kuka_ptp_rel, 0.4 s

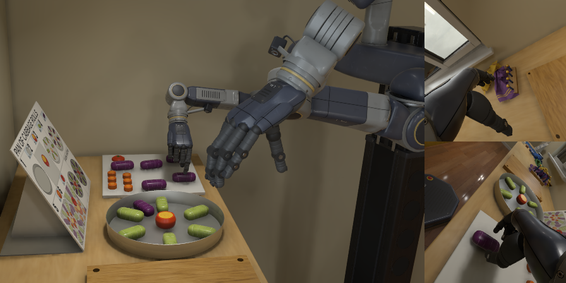R joints 93 63 -80 83 99 -95 -88, 354 -415 61, 0 0 -100, 22 98 0, 25, tips 15 19 124, 15 75 125, 6 44 74, -10 40 66, -22 39 60. L joints -7 105 62 66 -60 -101 -51, 580 379 387, 0 0 -100, -100 0 0, 96, tips 15 12 123, 21 -106 124, 4 -106 125, -13 -107 122, -28 -104 102. Torso joints 550. Base. Camera 945 1009 675, -41 -85 -32, -91 42 5

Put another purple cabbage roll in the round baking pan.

R: PTP_REL {A1 1.11, A2 -3.02, A3 -1.70, A4 -0.27, A5 -3.29, A6 2.92, A7 0.29}
R: GRIP(25.5)
